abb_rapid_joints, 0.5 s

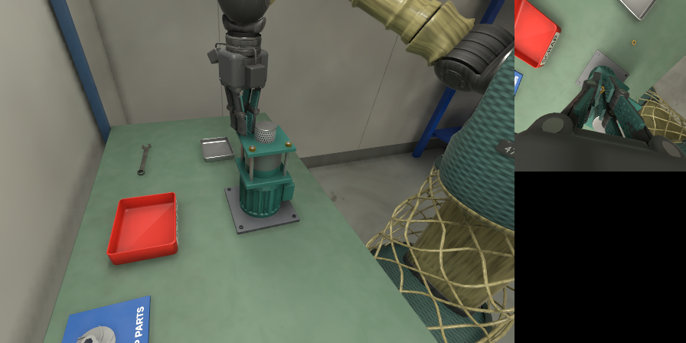R joints 133 53 49 112 -69 -78 -53, 675 -302 984, 0 0 -100, -98 -18 0, 8. Torso joints 549. Camera 869 151 1234, -37 -70 -61, -90 43 5
MoveAbsJ [132.8,53.5,49.3,111.8,-69.0,-78.2,-53.5], vmax, fine, tool0;
g_MoveTo 7.9;
Set_torso [548.8];

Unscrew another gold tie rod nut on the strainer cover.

MoveAbsJ [128.7,55.6,55.1,111.9,-71.2,-81.0,-113.0], vmax, fine, tool0;
g_MoveTo 0.1;
